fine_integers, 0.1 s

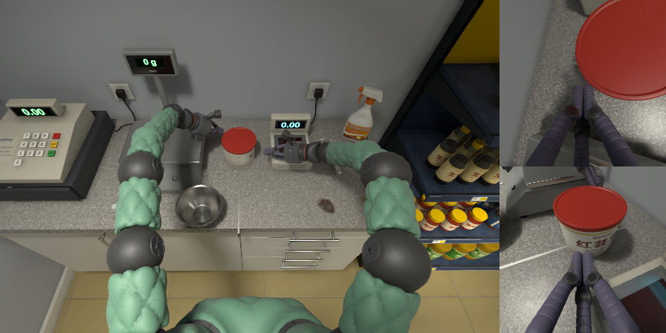R 706 -72 975, 35 84 -41, 87 -12 48, 2. L 814 117 980, 35 -61 -71, -85 -53 4, 2. Camera 52 0 1783, 59 0 -81, -1 -100 0
70557,-7207,97526,-15428,-18233,-14756,185,81364,11670,97985,22698,-12309,9006,185

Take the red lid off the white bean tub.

70547,-7207,97545,-15423,-18231,-14757,0,79963,11307,97626,21794,-12062,8661,3
